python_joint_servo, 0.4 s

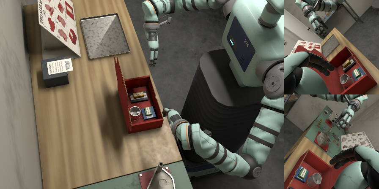R joints 40 40 -19 120 110 -100 14, 401 -95 243, 5 15 -99, 21 97 15, 70, tips 13 -2 105, 18 80 105, 4 81 106. L joints 31 44 0 110 132 -118 -1, 413 223 240, 4 -17 -98, -12 98 -17, 62, tips 13 -3 105, 18 -77 105, 3 -77 106. Torso joints 323. Base. Camera 689 661 1216, -17 -51 -85, -97 23 6
right.servo_j([0.705, 0.706, -0.336, 2.089, 1.927, -1.739, 0.236])
right.gripper.move(0.070)
right.move_thumb(0.013, -0.002, 0.105)
right.move_index(0.018, 0.080, 0.105)
right.move_middle(0.004, 0.081, 0.106)
left.servo_j([0.539, 0.774, 0.004, 1.911, 2.310, -2.052, -0.016])
left.gripper.move(0.062)
left.move_thumb(0.013, -0.003, 0.105)
left.move_index(0.018, -0.077, 0.105)
left.move_middle(0.003, -0.077, 0.106)
torso.move(0.323)
base.move(0.000, 0.000, 0.000)

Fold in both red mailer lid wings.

right.servo_j([0.730, 0.624, -0.245, 1.621, 2.336, -1.936, -0.450])
left.servo_j([0.755, 0.572, -0.102, 1.406, 2.534, -2.279, -0.488])
left.gripper.move(0.071)
left.move_thumb(0.013, 0.002, 0.105)
left.move_index(0.018, -0.081, 0.105)
left.move_middle(0.003, -0.081, 0.105)
